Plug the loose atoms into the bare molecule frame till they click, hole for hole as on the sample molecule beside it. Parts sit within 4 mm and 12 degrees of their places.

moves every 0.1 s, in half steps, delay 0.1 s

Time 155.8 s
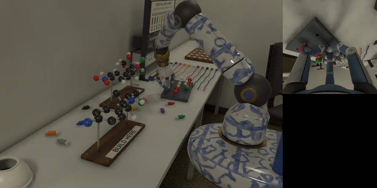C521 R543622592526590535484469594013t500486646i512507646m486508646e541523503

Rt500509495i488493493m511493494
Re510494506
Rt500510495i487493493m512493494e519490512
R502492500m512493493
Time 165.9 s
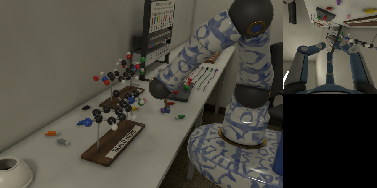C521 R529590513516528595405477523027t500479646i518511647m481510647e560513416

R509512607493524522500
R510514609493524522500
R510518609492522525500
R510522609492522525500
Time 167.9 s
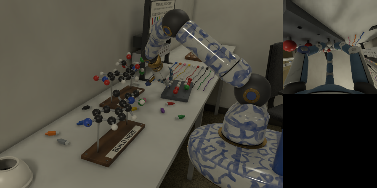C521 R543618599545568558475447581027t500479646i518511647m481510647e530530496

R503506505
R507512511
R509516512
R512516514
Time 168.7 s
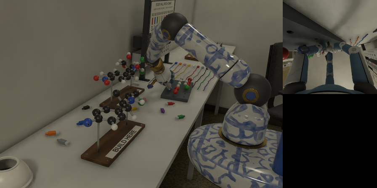C521 R546622603545568558474447581027t500479646i518511647m481510647e530534500

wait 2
Rt500502500i497498500m503499500
Rt500505500i496497500m505498500
Ri495497500m505498500
Rt500505500i495497500m505497500
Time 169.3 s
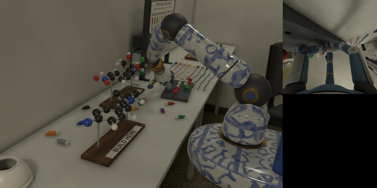C521 R546623603545568558474447581022t500481646i516509647m483510647e530534500

Rt500505500i495497500m505497500
Rt500499500i495497500m500499500
Rt500504498i494496496m507496496
Rt500509495i488493492m513492492
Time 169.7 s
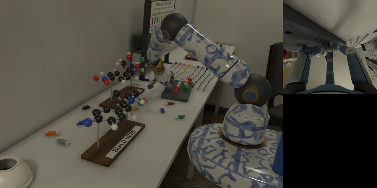C521 R546623603545568558474447581015t500484647i513507648m486508648e530534500

Rt500510495
Ri490495494
hold
hold
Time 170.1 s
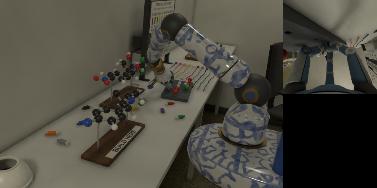C521 R546623603545568558474447581013t500485646i512506646m487507647e530534500

R500490500
R500478500498500500500
R500464498494498501500
R497456495490496502500
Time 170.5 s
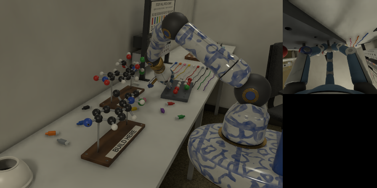C521 R546620603545568558474448581013t500485646i512506646m487507646e531533500

R489444480482494504500
R481434465472490505500t500509496i489494494m513493493
R471428449466484504500t500511495i488493493m514492492
R460430436462482505500t500512495i486492492m516491491
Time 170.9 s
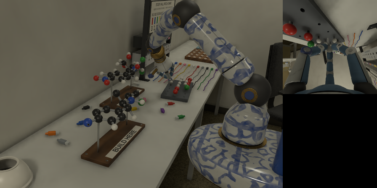C521 R544609598540577551471458586013t500485646i511506646m487507646e541521499

R452436427460480505500t500512494i485491491m516490490
R447446424461478507500
R444454421461476507500
R442460419460476505500
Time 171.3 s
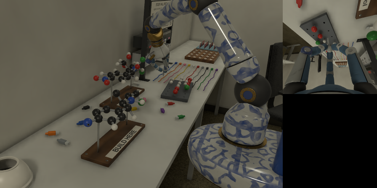C521 R533595583529590533458481589013t500485646i511506646m487507646e552510496

R438468420460474505500
R437474418462474505500
R437480416463474507500
R435484417463474507500
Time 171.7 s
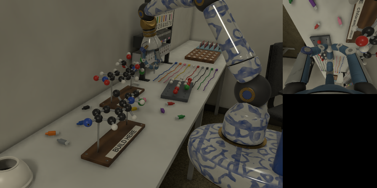C521 R520588564521597511442503581013t500485646i511506646m487507646e555508495

R433488417463474507500
R432494414463472507500
R433498411463472507500
R433502411461474507500
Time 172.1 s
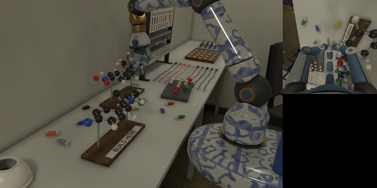C521 R505585545516598489426519564013t500485646i511506646m487507646e552510496

R433504411461476509500
R433508409461476509500
R436512406459478510500
R440516405459480510500
